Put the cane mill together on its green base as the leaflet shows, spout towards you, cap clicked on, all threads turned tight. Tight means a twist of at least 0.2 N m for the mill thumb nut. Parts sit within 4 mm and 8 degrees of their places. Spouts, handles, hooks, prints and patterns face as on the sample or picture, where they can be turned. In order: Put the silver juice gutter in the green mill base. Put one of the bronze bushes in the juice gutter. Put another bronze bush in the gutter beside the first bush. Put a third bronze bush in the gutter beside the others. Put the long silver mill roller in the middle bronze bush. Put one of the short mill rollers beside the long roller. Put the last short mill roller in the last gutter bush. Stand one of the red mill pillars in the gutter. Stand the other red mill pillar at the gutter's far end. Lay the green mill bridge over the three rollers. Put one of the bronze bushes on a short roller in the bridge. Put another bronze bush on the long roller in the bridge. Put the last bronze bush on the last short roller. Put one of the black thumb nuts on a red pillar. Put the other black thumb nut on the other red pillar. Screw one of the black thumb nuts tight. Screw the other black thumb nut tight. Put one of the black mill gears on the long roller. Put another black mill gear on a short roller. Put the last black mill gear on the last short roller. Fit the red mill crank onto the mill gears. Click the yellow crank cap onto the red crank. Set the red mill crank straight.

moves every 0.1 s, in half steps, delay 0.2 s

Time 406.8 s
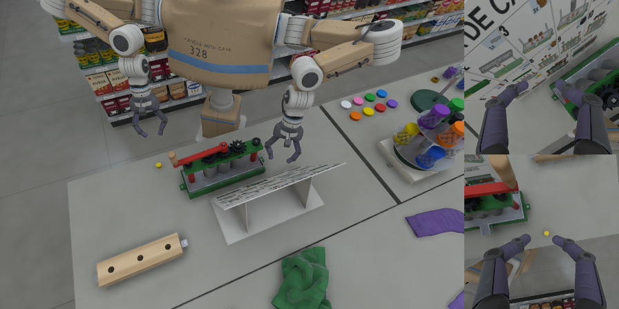C557 R433680384507594467402500480036t500474646i500526647e385588428 L547679363495597475402500521045t500531646i500470647e597589397

R481614508489492497500
R481618508489492497500
R481614506489492497500e460616510
R483602507489492497500e464608522
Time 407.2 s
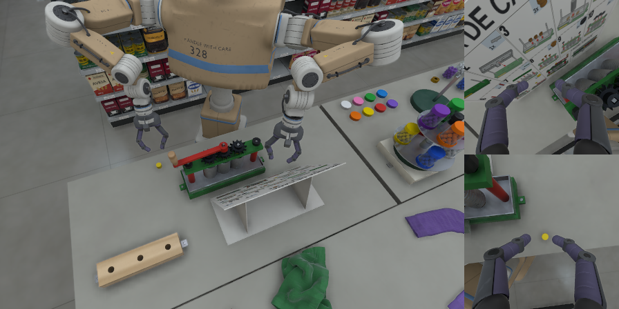C557 R430704385510591461403500474036t500474646i500526647e380607425 L547679363494597475402500521045t500531646i500470647e597589397

R483586507489492497500
R489548504492494498500
hold
R500498500497500499500
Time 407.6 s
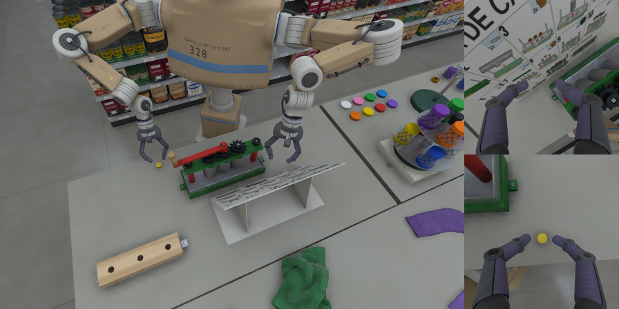C557 R426722385514589456405500470036t500474646i500526647e374624429 L546679363495597475402500521045t500531646i500470647e597589397

hold
hold
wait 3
R503520501
R503540501
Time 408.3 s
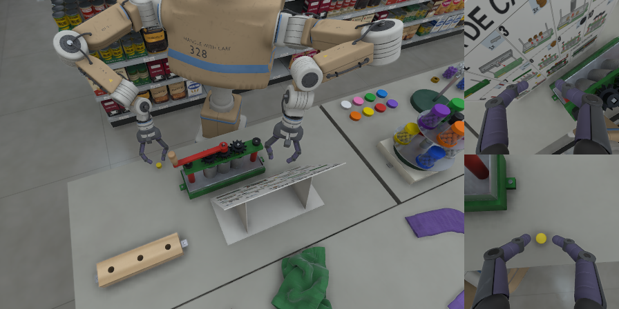C557 R426722385514588455405500470036t500474646i500526647e373624429 L547679363495597475402500521045t500531646i500470647e597589397

R501544502
R501536502
R499520503
R499506503
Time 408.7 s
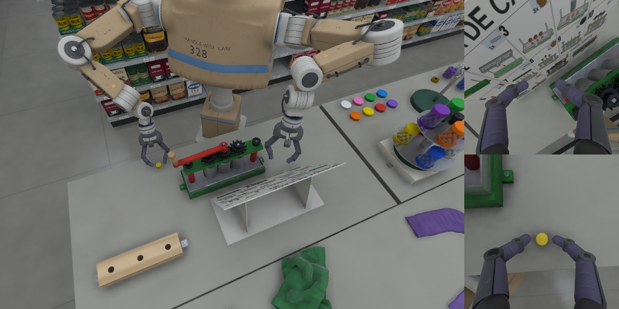C557 R427730385514588456405500470036t500474646i500526647e375630429 L547679363495597475402500521045t500531646i500470647e597589397

hold
hold
Rt500506500i500495500
hold
Rt500506500i500495500
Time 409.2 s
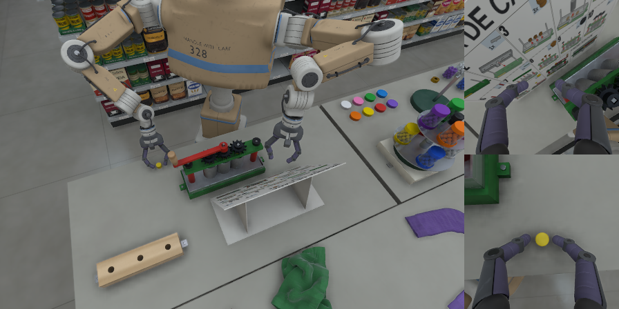C557 R427731385514588455405500470036t500474646i500526647e375631429 L547679363495597475402500521045t500531646i500470647e597589397

Rt500506500i500495500
Rt500506500i500495500
Rt500506500i500495500
Rt500503499i500496499
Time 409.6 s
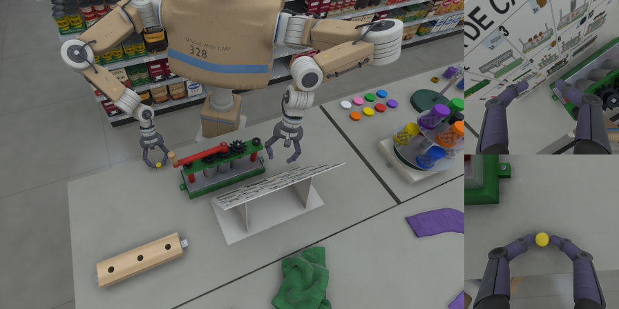C557 R427731385514588455405500470022t500482646i500520647e375631429 L547679363495597475402500521045t500531646i500470647e597589397

Rt500506497i500489496
Rt500510495i500483493
Ri500483493
Rt500511496i500483494
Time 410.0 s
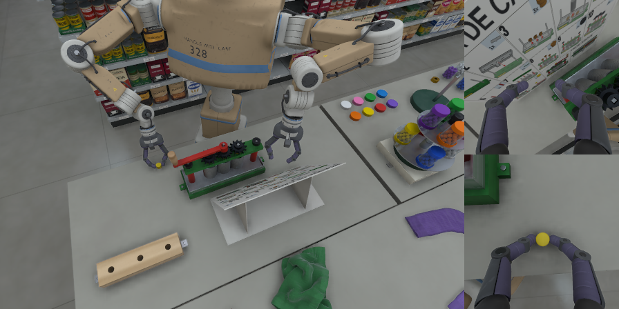C557 R427731385514588455405500470018t500484646i500518646e375631429 L547679363495597475402500521045t500531646i500470647e597589397

hold
hold
R507468501500494500500
R518438499500488500500
R541418500498480501500
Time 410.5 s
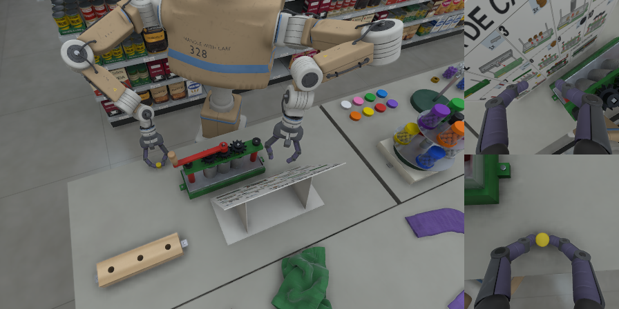C557 R427731385514588455405500469018t500484646i500518646e375630429 L547679363495597475402500521045t500531646i500470647e597589397

R564414501498474501500
R578416501500474500500
R582420501500478500500e551440463
R583420502500478500500e556436465
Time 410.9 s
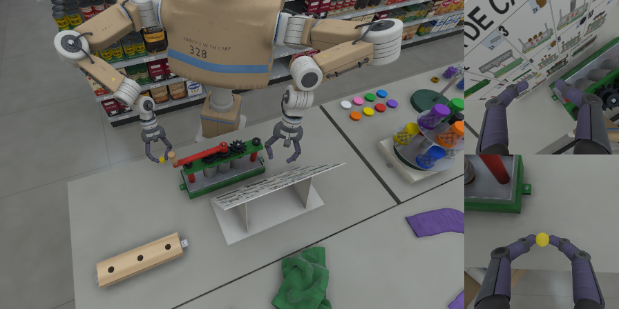C557 R439713385522588457411500454018t500484646i500518646e378619425 L547679363495597475402500521045t500531646i500470647e597589397

R583418502500480500500
R581420502500480500500
R582422501500482500500
R584422500500482500500
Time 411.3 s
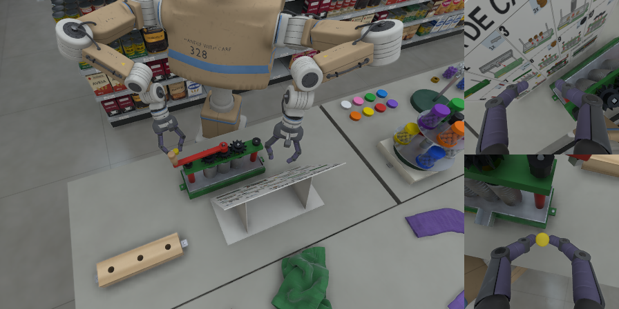C557 R454699385527588460418499443018t500484646i500518646e390606419 L547679363495597475402500521045t500531646i500470647e597589397

R587424496501480502500
R587426492501480502500
R589428488500478500500
R592434481499476498500
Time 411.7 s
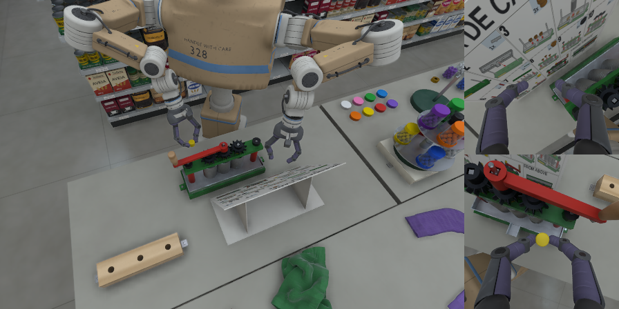C557 R471684384531588465427499432018t500484646i500518646e403595416 L547679363495597475402500521045t500531646i500470647e597589397

R590448478500474500500
R581474477500474500500
R564498479499476498500
R532506487499486498500
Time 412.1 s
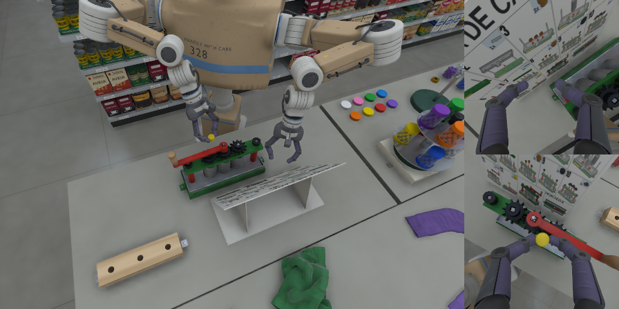C557 R491672380536589471439499421018t500484646i500518646e417591415 L547679363495597475402500521045t500531646i500470647e597589397

R507502496499494498500
R496498502
hold
hold
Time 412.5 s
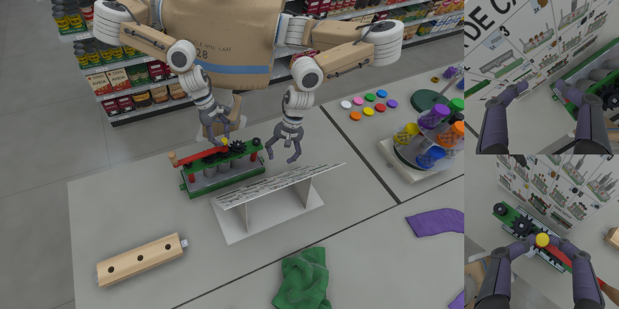C557 R497673377539588474447499415018t500484646i500518646e420593414 L547679363495597475402500521045t500531646i500470647e596589397

hold
hold
hold
hold
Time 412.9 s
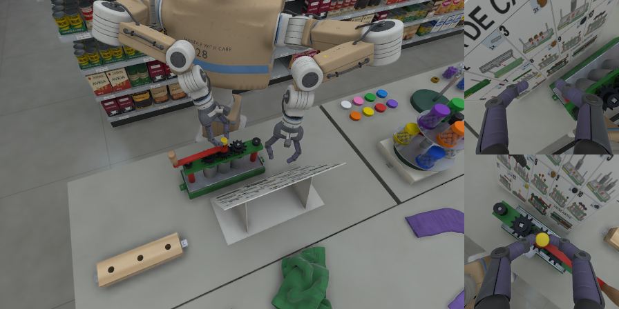C557 R497673377540588474447499415018t500484646i500518646e420593414 L547679363494597475402500521045t500531646i500470647e597589397

hold
hold
hold
R497498504
hold
hold
R497496504
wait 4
R498502505498500501500
R499508507
R499510507
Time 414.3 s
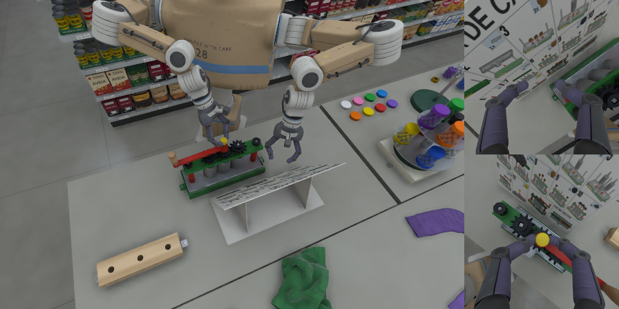C557 R497673377539588474447499415018t500484646i500518646e420593414 L547679363494597475402500521045t500531646i500470647e597589397

R499506503
R499506503
R499506503
R497508504
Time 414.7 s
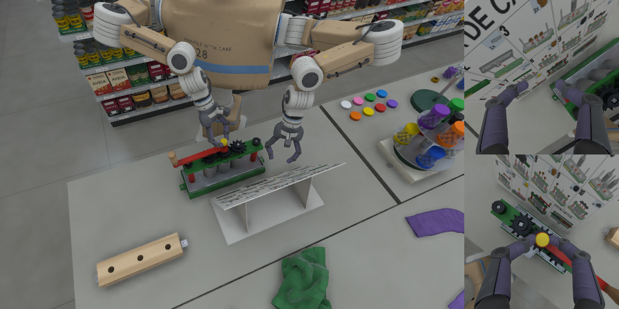C557 R497676378539588474447498415018t500484646i500518646e421594414 L547679363494597475402500521045t500531646i500470647e597589397

R497508504
hold
hold
hold
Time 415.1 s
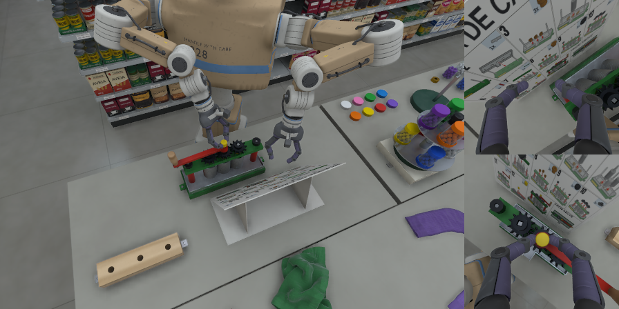C557 R497677378539588474447498415018t500484646i500518646e421595413 L547679363495597475402500521045t500531646i500470647e597589397

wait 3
R497500504497500495500
R497502504495500491500
R497504504497500490500
R497502504497500490500
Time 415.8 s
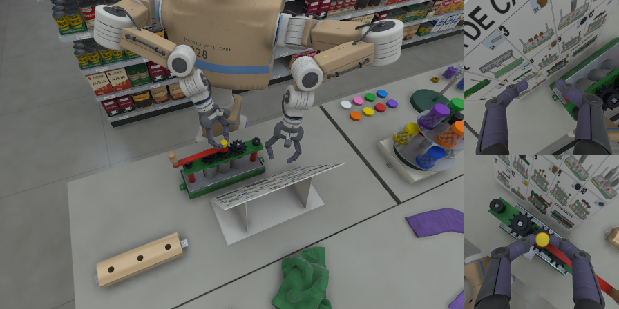C557 R497677378541587473447499416018t500484646i500518646e419596413 L547679363494597475402500521045t500531646i500470647e597589397

hold
hold
hold
Rt500505498i500491497
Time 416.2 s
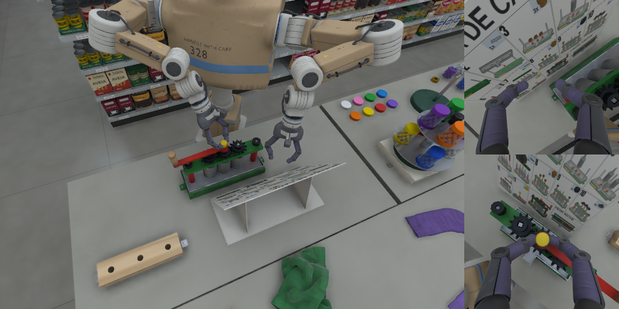C557 R497678378545584471446500416018t500484646i500518646e416598413 L547679363494597475402500521045t500531646i500470647e597589397

Rt500499500i500499500
Rt500498500i500502500
Rt500496500i500504500
Rt500491500i500508500
hold
Rt500495500i500503500
Rt500499500
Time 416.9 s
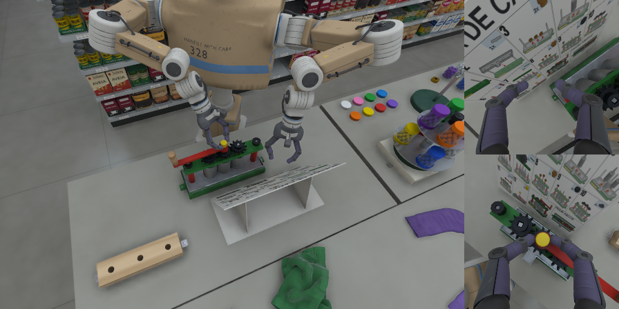C557 R497678378545584471447500416031t500477646i500524647e416598413 L547679363494597475402500521045t500531646i500470647e597589397

hold
hold
R500486500503500505500
R500476500506500511500
R502470499507500512500
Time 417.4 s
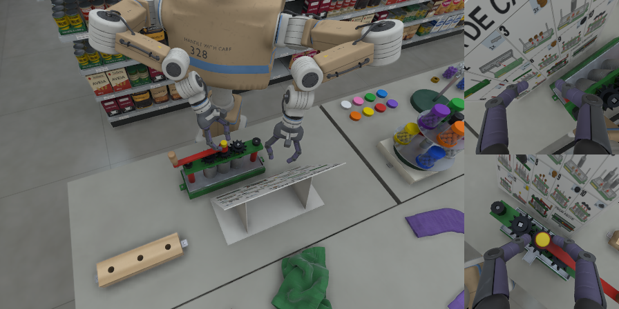C557 R497678378544585472447500416036t500474646i500526647e417597413 L547679363495597475402500521045t500531646i500470647e597589397

R501472502508500511500
R499480503
R497492504502500504500
hold
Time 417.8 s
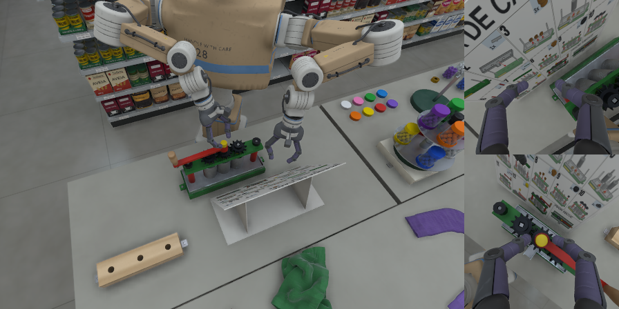C557 R497673378538589476447500415036t500474646i500526647e422593414 L547679363494597475402500521045t500531646i500470647e597589397

hold
R499496503t500510500i500490500
Rt500517500i500482500
Rt500515500
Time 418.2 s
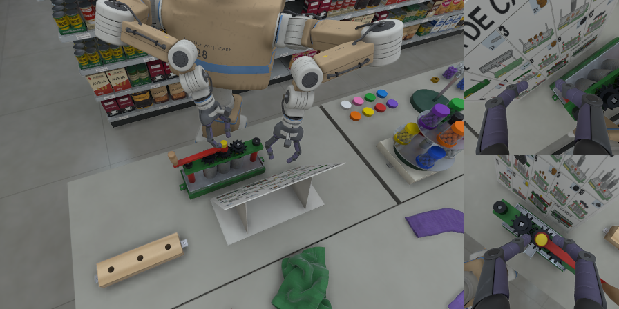C557 R497673377537590476447500415031t500476646i500524647e422592414 L547679363495597475402500521045t500531646i500470647e597589397

hold
hold
hold
hold
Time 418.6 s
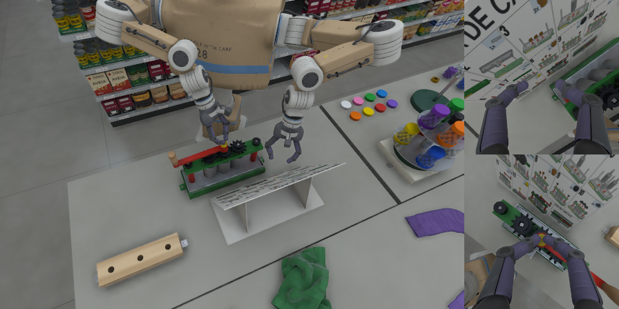C557 R497673377537590476447500415000t500491646i500508647e422592414 L547679363494597475402500521045t500531646i500470647e597589397

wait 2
R497504504
R497510504
R499512503
R497516504
R497520504t500502499i500503502
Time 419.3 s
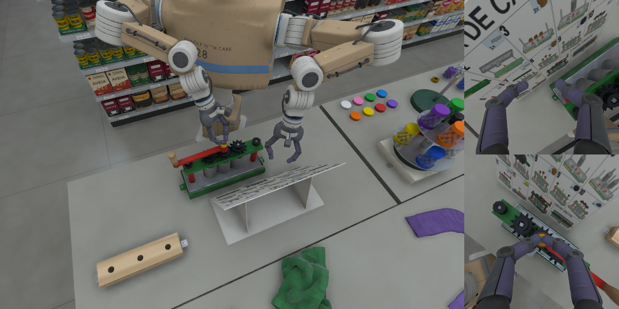C557 R497674377538589476447500415000t500490647i500506645e422593414 L547679363495597475402500521045t500531646i500470647e597589397

R498524505t500504498i500505504
Rt500505498i500508506
R496522505t500505498i500513509
Rt500506498i500515509
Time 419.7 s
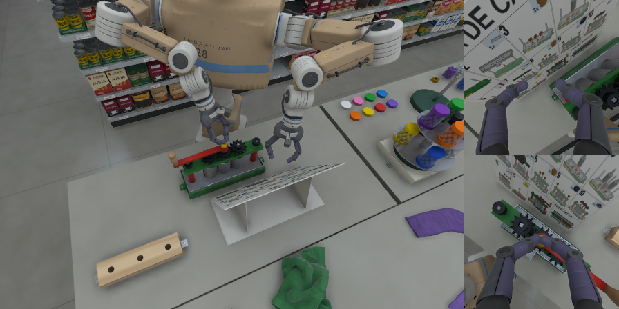C557 R497674377538589475447499415000t500491646i500504644e422594414 L547679364495597475402500521045t500531646i500470647e597589397

hold
R498520505t500501500i500507503
R497508506i500511504
R497494506i500515505
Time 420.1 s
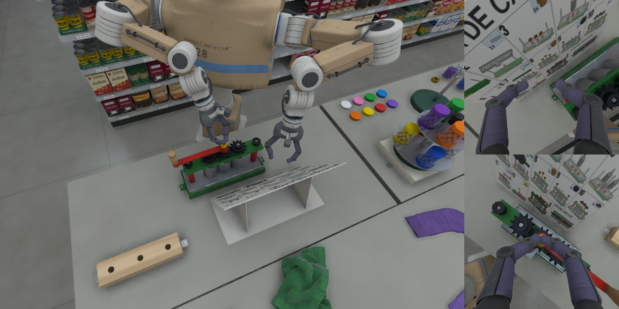C557 R497674377538589475447499415000t500490647i500504645e422594414 L547679363495597475402500521045t500531646i500470647e597589397

R496492505i500519506
Ri500519506
Ri500512504
Ri500494499
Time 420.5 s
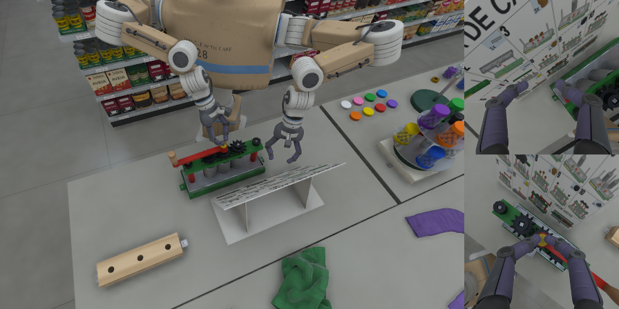C557 R497674378537590476447500415012t500491646i500520650e422593414 L547679363494597475402500521045t500531646i500470647e597589397

Rt500489500i500503496
Rt500483500i500505496
Rt500485499i500507497
hold
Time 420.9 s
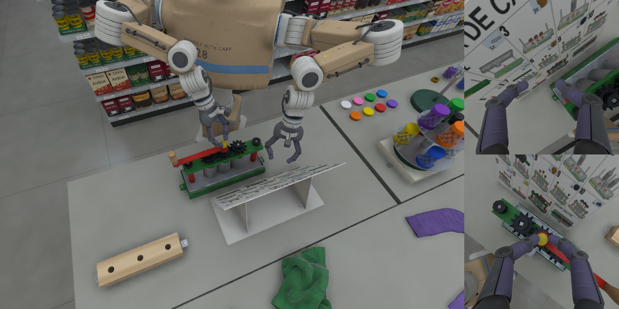C557 R497674378537590476447500415025t500482647i500522648e422593414 L547679363494597475402500521045t500531646i500470647e597589397

Rt500497500
hold
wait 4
R497514504
R497526504
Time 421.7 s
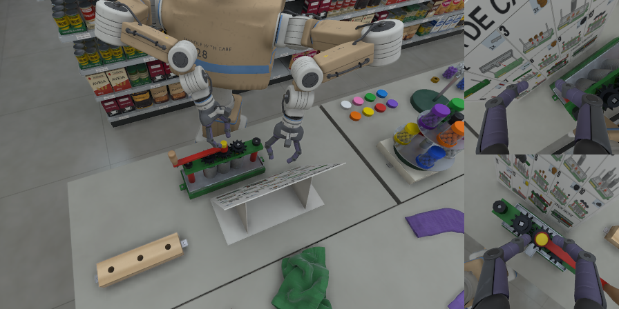C557 R497673378537590476447500415036t500473646i500526646e422593414 L547679363494597475402500521045t500531646i500470647e597589397

R499522503
R499508503
hold
hold
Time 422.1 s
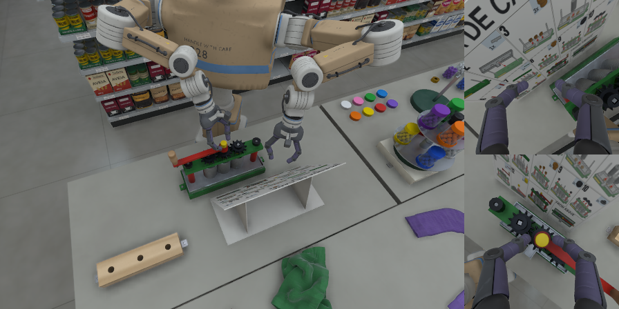C557 R497678378537590476447500415036t500473646i500526646e422595413 L547679363494597475402500521045t500531646i500470647e597589397

Rt500505500i500495500
hold
Rt500505500
Rt500505500i500495500
Rt500505500i500495500
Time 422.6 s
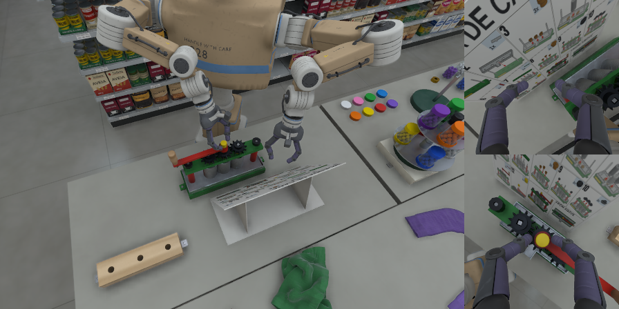C557 R497678378537590476447500415028t500478646i500522646e422595413 L547679363494597475402500521045t500531646i500470647e597589397

Rt500505500i500495500
Rt500505500i500501500
Rt500512495i500482493
Rt500523488i500465481
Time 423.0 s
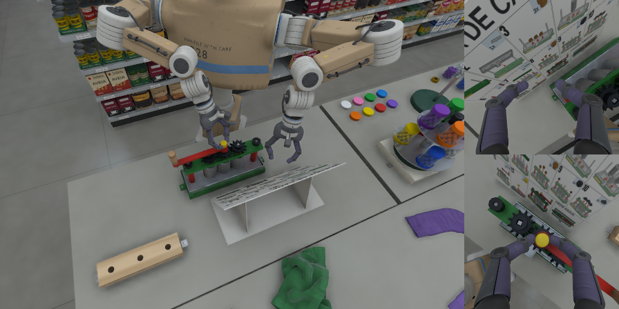C557 R497678378537590476447500415019t500484646i500519647e422595413 L547679363494597475402500521045t500531646i500470647e597589397

Rt500531481i500453469
Ri500455470
R497492504t500530482i500455470
R497490504
hold
R497490504
R497490504
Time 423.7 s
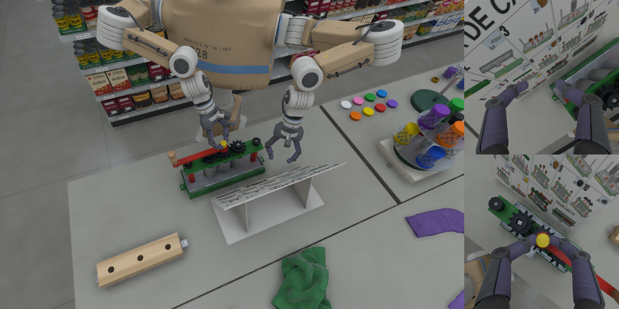C557 R497678378537590476447500415016t500486645i500518646e422595413 L547679363494597475402500521045t500531646i500470647e597589397

hold
Rt500523488i500463480
Rt500508497i500486495
Rt500499500i500501500
Rt500497500i500503500
Rt500496499i500504499
Rt500491500i500507500
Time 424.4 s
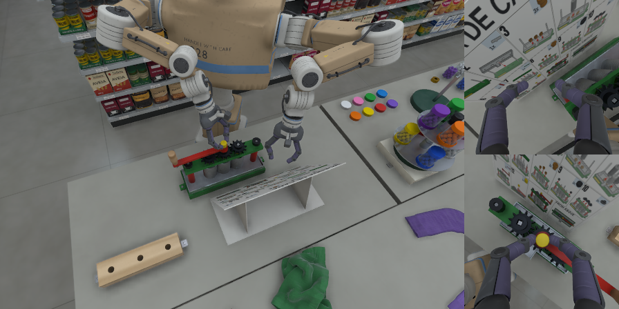C557 R497677378538590476447500415022t500482646i500520647e422595413 L547679363494597475402500521045t500531646i500470647e597589397

Ri500505500
Rt500495500i500503500
Rt500499500
hold
